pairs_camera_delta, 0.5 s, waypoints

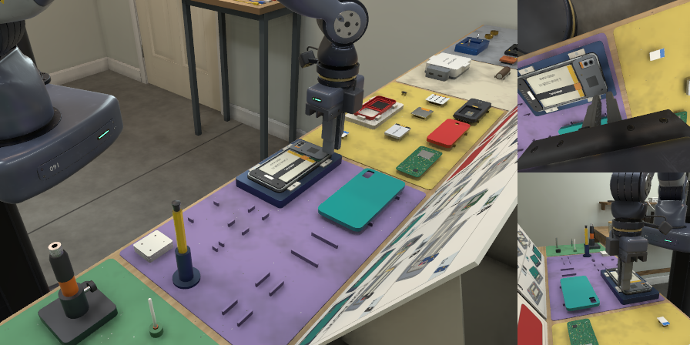R 133 -51 806, 2 84 54, 66 -42 63, 12. Base. Camera 449, -1 -83 -55

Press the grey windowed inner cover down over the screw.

position x=-2 y=-1 z=+4 rotation rx=-3.1 ry=-1.7 rz=+2.6 grip=+5 | base forward=+0 left=+0 turn_left=+0.0
